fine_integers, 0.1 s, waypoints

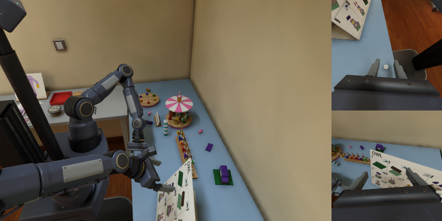R 413 -216 338, 68 18 -71, 25 -97 0, 110. L 305 72 61, -16 -68 -72, -97 22 0, 40. Base. Camera 348 -665 987, 13 78 -61, 99 -17 -1
41283,-21604,33814,-27910,-3607,-11575,11000,30498,7153,6106,15415,-19296,6180,3980,0,0,0

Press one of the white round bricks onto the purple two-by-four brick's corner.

41289,-21615,33814,-27905,-3602,-11572,11000,30518,7151,6126,15497,-19274,6194,3980,20,-5,4
